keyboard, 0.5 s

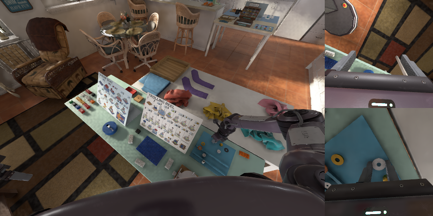R 397 831 332, 0 100 0, 90 0 44, 31. L -559 495 68, 0 100 0, -98 0 20, 110. Base. Camera 851, 0 79 61, 100 0 0

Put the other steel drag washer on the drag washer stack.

R> a10 r77 s20 q4 x3
